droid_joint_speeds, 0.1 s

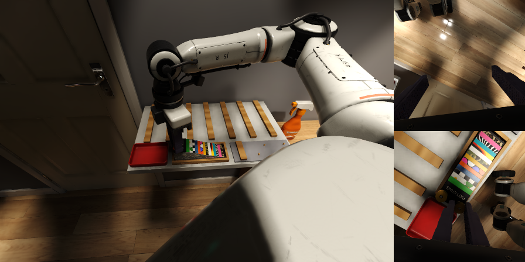R joints 101 50 -98 116 -83 87 166, 403 -201 78, 0 0 -100, -98 19 0, 20. L joints 136 49 -112 104 121 -98 51, 405 245 254, 0 0 -100, 0 100 0, 128. Torso joints 358. Base. Head -40 46. Camera 131 -52 458, 53 -45 -72, -65 -76 0

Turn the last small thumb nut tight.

[0.00, 0.00, 0.00, 0.00, 0.00, 0.00, 0.04, 0.73, 0.00, 0.00, 0.00, 0.00, 0.00, 0.00, 0.00, 0.00, 0.000, 0.000, 0.000, 0.00, 0.00, 0.00]
